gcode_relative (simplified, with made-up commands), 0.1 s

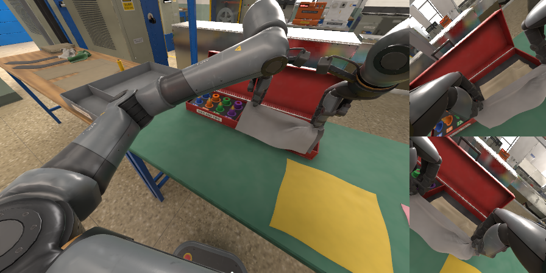R 501 -219 169, -10 3 -99, 95 -30 -10, 0, tips 16 41 122, 24 51 125, 6 50 123, -14 43 57. L 561 -48 169, -11 3 -99, -95 28 12, 0, tips 18 -44 121, 24 -56 126, 6 -53 123, -14 -43 56. Base. Head 14 46. Camera 128 20 418, 68 17 -72, 25 -97 0

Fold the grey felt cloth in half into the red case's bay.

T1 G91 G1 X1.4 Y-0.6 Z-4.9 A0.2 B0.3 C0.0 S0.0
T2 G91 G1 X0.9 Y-0.7 Z-5.3 A-0.1 B0.2 C0.0 S0.0
